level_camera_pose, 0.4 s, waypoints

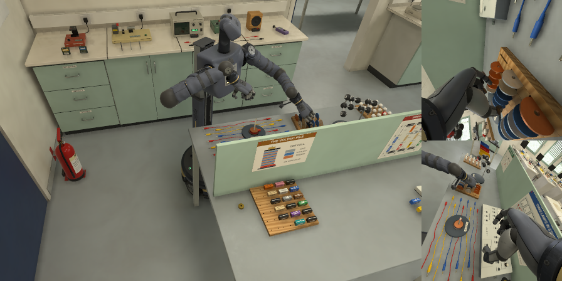R 204 889 1238, 1 99 11, 99 0 -13, 40, tips 15 9 116, 15 85 117, 7 43 74, -10 40 66, -22 39 60. L 688 1168 1409, 69 72 9, -13 0 99, 38, tips 15 -10 124, 15 -84 125, 6 -43 74, -10 -40 66, -21 -39 60. Base. Camera 1238, 2 70 71, 100 -3 0
R551722559501599511599500487040t500500500i500500500m500500500r500500500l500500500 L672792602569572509487500599038t500500500i500500500m500500500r500500500l500500500 B500500500

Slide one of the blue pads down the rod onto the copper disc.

R551722560501599511599500487040i500501501 L672799602569572509487500599038t500501500
